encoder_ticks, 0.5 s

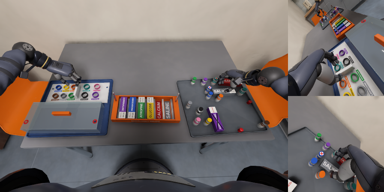R joints 32 73 -50 95 66 -38 14, 531 -422 814, 1 2 -100, 99 17 1, 38, tips 15 20 124, 23 73 125, 7 73 126, -10 40 66, -21 39 60. L joints 53 51 -53 60 105 -83 -90, 549 370 822, 0 0 -100, -3 100 0, 34, tips 15 -23 124, 24 -71 125, 7 -71 125, -10 -40 66, -21 -39 59. Torso joints 679. Base. Head -1 58. Camera 119 -1 1376, 53 0 -85, -1 -100 0
2410,2877,1483,3133,2794,1614,2210,38,15,20,124,23,73,125,7,73,126,-10,40,66,-21,39,60,2648,2627,1447,2730,3238,1105,1023,34,15,-23,124,24,-71,125,7,-71,125,-10,-40,66,-21,-39,59,679,0,0,2048,2042,2705

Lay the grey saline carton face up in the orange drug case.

2410,2870,1491,3094,2758,1603,2263,39,15,19,124,23,73,125,7,73,126,-10,40,66,-21,39,60,2648,2627,1447,2730,3238,1105,1023,33,15,-22,124,24,-71,125,7,-71,125,-9,-40,66,-21,-39,59,679,0,0,2048,2041,2705
